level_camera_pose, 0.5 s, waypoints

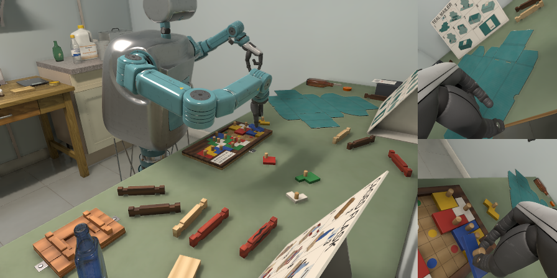R 180 450 1075, 1 100 -1, 28 1 96, 1, tips 15 34 124, 16 57 126, 7 44 68. L 225 336 1519, 0 100 0, -95 0 32, 12, tips 15 -27 125, 15 -66 126, 6 -44 74. Base. Camera 1310, -1 43 90, 100 3 0
R545612519501600499528501596001t500500500i500500500m500500500 L556584630500600500405500532012t500500500i500500500m500500500 B500500500

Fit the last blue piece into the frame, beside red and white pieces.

R534617515500600499503501600000t501504499i500495498m500500501 L556584630500600500405500532013
